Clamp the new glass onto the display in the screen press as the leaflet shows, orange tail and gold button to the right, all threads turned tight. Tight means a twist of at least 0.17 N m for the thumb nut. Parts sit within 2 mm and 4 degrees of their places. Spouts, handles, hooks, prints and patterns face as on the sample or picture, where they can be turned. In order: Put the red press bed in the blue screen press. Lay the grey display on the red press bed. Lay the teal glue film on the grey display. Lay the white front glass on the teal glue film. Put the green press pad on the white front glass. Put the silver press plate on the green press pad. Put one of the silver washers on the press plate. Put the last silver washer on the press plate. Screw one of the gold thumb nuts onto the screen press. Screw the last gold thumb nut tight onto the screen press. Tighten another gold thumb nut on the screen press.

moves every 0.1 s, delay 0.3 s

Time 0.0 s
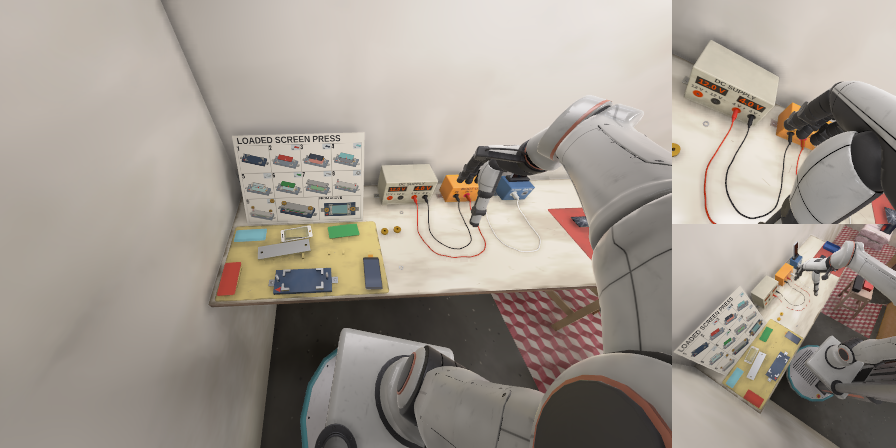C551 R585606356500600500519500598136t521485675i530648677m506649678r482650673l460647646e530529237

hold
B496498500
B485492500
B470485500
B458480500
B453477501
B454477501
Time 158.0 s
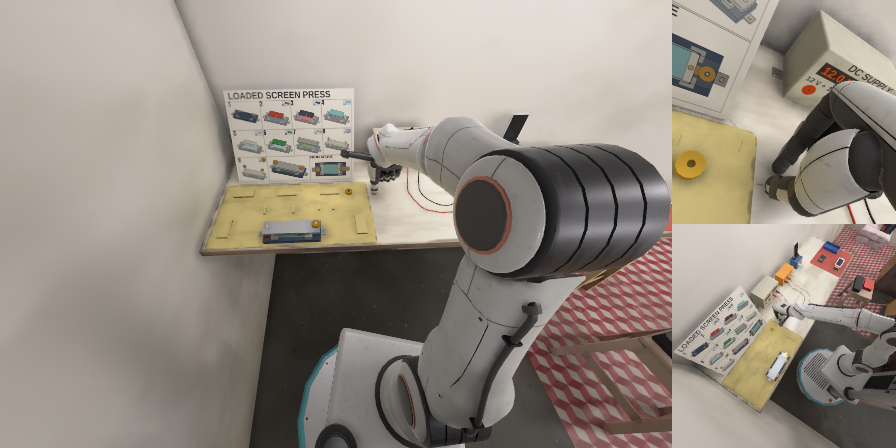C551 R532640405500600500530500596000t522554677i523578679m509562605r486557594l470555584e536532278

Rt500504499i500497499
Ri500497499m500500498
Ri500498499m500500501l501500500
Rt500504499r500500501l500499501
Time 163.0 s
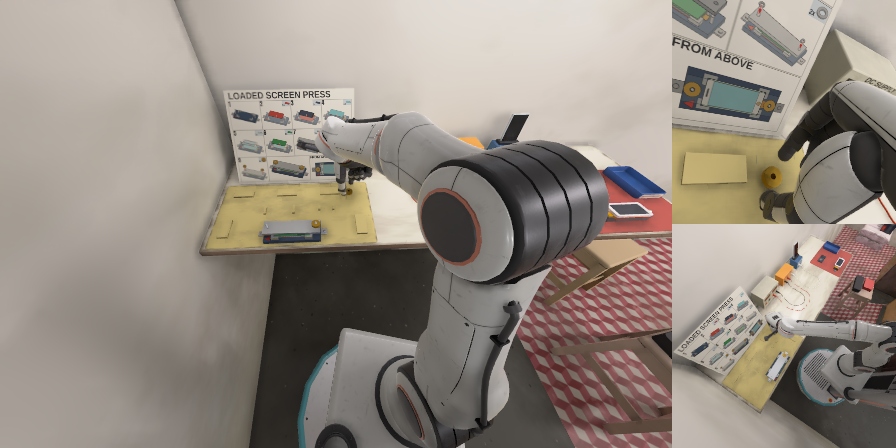C551 R506635401500600500545500589024t521535676i521599679m509562606r486557594l470555585e528533279

R502508499
R501508499
R501506499
hold
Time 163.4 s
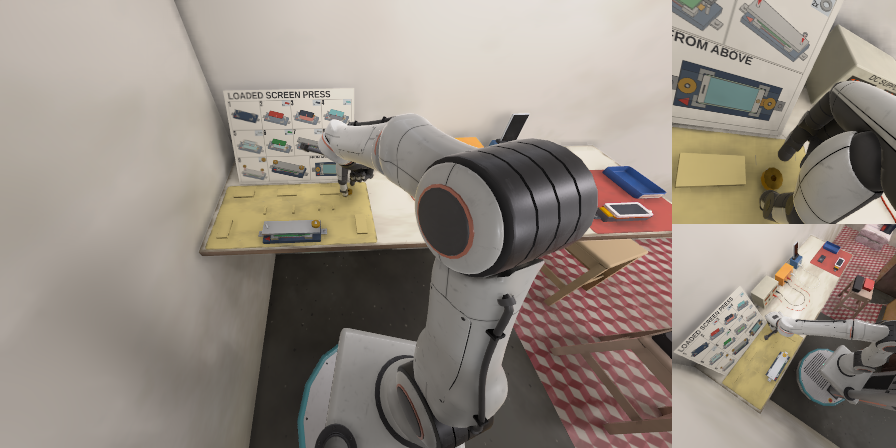C551 R507638402500600500545501589024t521535676i521599679m509562606r486557594l470555585e528533280

hold
hold
Rt500501500i500498500
Rt500504500i500495500
hold
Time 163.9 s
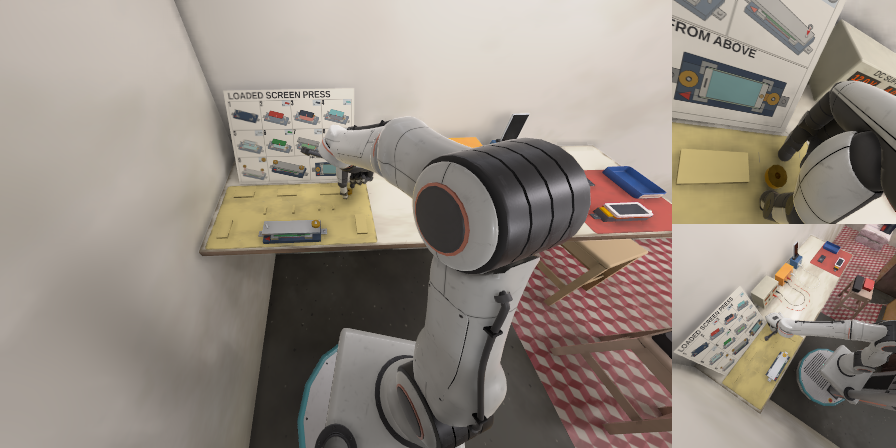C551 R507640402500600500545500589024t521535676i521599679m509562606r486557594l470555585e528534281

Rt500504500i500495500
Rt500503500i500495500
Rt500503500i500495500
Rt500503500i501495500
Rt500504500i501495500
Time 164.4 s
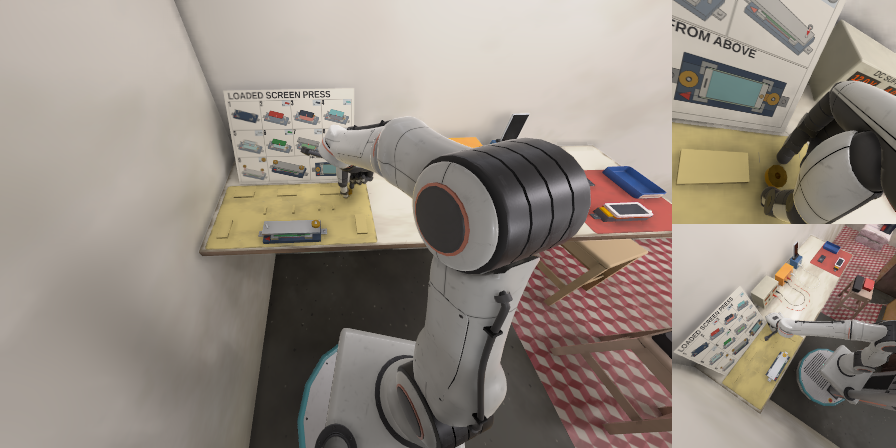C551 R507640402500600500545500589017t522540676i522594679m509562605r486557594l470555585e528534281

Ri500495500
Rt500504500i500495500
Rt500502499i500496498r500500499
Rt500506498i501493497m500500496r500500496l501501497
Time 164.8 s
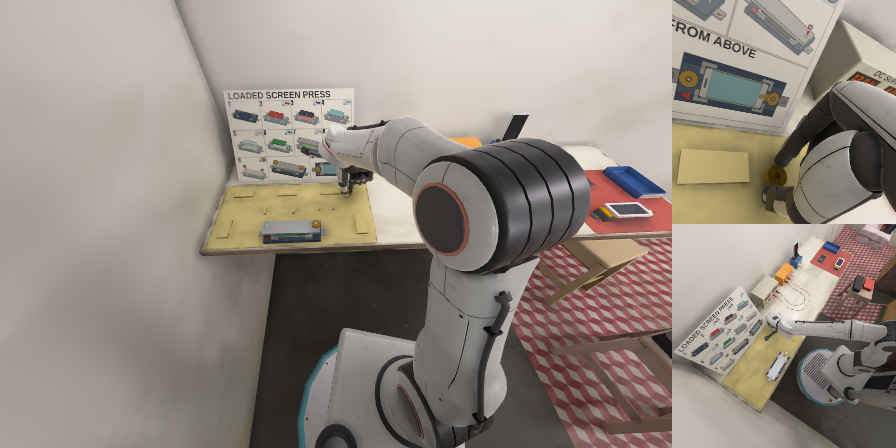C551 R507640402500600500545500589011t522543676i523589679m509562605r486557594l470555585e528534281

Rt500507498i501492497m500499495l501501496
Rr500500496
Rt501508498m500500495r500500496l501501496
Rm500500495r500500496
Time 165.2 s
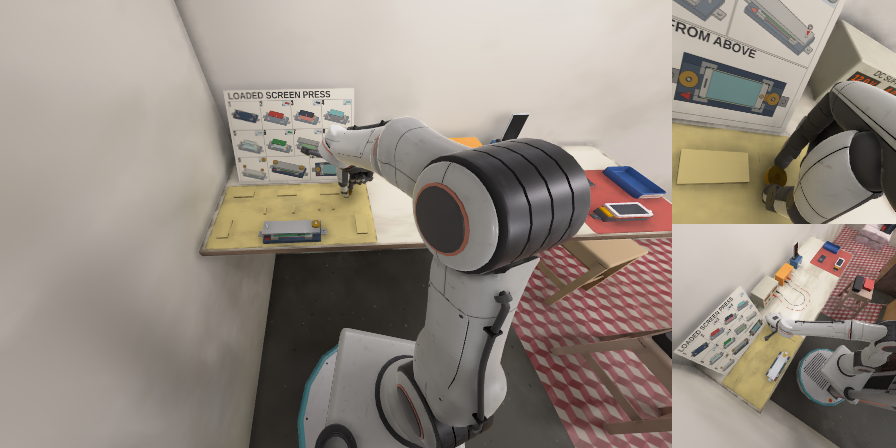C551 R507640402500600500545500589009t521543676i522586678m509562603r486557592l470556583e528534281

Rr500500496l500501497
Ri501492498m500500496r499501496l500501497
R501496499t501509498m500500496r499501496l500501497
R501491499m500500496r500501496l500501497
